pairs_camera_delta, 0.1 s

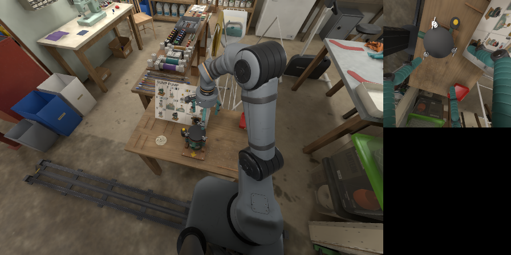R 70 -53 780, 1 55 84, -77 -52 35, 128. Base. Head 15 57. Camera 914, 0 -54 -84

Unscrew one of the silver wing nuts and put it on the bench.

position x=-28 y=+22 z=-6 rotation rx=+0.0 ry=+1.2 rz=+2.8 | base forward=+0 left=+0 turn_left=+0.0
